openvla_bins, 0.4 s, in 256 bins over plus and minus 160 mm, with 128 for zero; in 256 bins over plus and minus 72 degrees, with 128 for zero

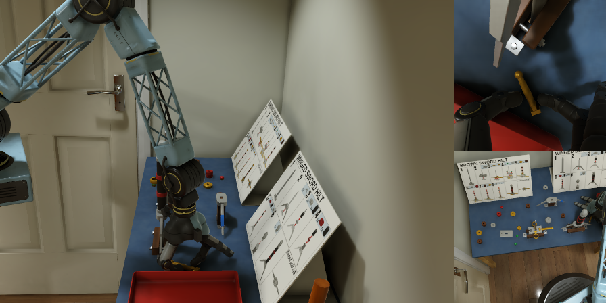R -110 318 1302, 0 92 40, 79 -25 57, 26, tips 0 -26 158, 30 124 157, 0 23 160, -30 125 157. Camera 791, 4 -93 -37

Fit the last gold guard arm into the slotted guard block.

128 128 128 128 128 128 26 128 132 128 128 128 128 128 123 128 128 128 128
